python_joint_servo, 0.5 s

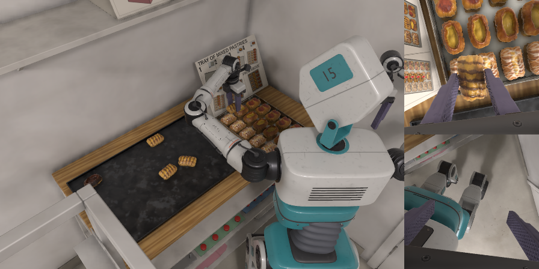R joints 149 52 -103 120 -31 97 -118, 240 -170 314, -14 13 -98, 15 -98 -15, 128. L joints 92 42 -83 75 -87 90 -20, 575 254 124, 9 -14 -99, -80 -60 1, 46. Torso joints 313. Base. Camera -651 423 1183, 70 -1 -72, -1 -100 0
right.servo_j([2.593, 0.901, -1.791, 2.095, -0.548, 1.698, -2.060])
right.gripper.move(0.128)
left.servo_j([1.614, 0.740, -1.443, 1.317, -1.512, 1.577, -0.347])
left.gripper.move(0.046)
torso.move(0.313)
base.move(0.000, 0.000, 0.000)

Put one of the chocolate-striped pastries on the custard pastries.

right.servo_j([2.593, 0.901, -1.790, 2.095, -0.547, 1.697, -2.059])
left.servo_j([1.578, 0.460, -1.468, 1.034, -1.570, 1.496, -0.288])
left.gripper.move(0.045)
